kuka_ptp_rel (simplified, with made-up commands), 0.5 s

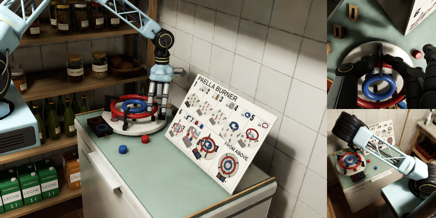R joints -47 61 -49 91 47 53 120, 759 167 977, -2 -11 -99, -73 -68 9, 6, tips 0 -15 175, 30 97 176, 0 13 178, -30 95 176. Torso joints 650. Base. Camera 20 -906 1623, 51 73 -46, 83 -55 5

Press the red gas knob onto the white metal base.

GRIP(18.2)
SET_thumb({thumb_x 0.0, thumb_y -3.9, thumb_z 0.2})
SET_index({index_x 0.0, index_y 23.4, index_z -15.3})
SET_middle({middle_x 0.0, middle_y 4.9, middle_z 0.0})
SET_ring({ring_x 0.0, ring_y 26.1, ring_z -16.4})
